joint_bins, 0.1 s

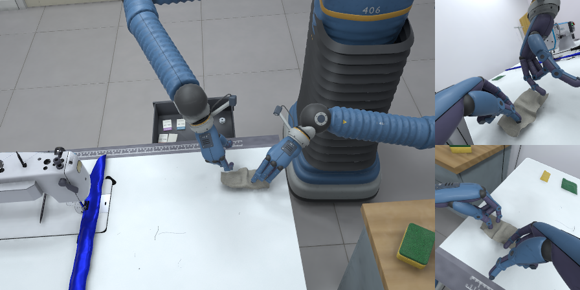R joints 123 81 -121 111 102 -63 32, 595 -471 158, -41 34 -85, 91 8 -41, 31, tips 16 8 144, 15 74 142, 6 35 79, -9 31 70. L joints 68 3 -76 99 14 -55 75, 660 -394 130, 17 -55 -82, -82 38 -43, 3, tips 16 -28 144, 15 -58 143, 6 -35 81, -9 -31 70. Torso joints 230. Camera 1383 -429 1148, -64 -6 -77, -3 100 -5

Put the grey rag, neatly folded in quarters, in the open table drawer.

126 125 129 129 127 130 132 67 128 128 128 128 128 128 128 128 128 128 128 128 128 128 128 128 128 128 128 19 128 129 128 128 128 128 128 128 128 128 128 128 128
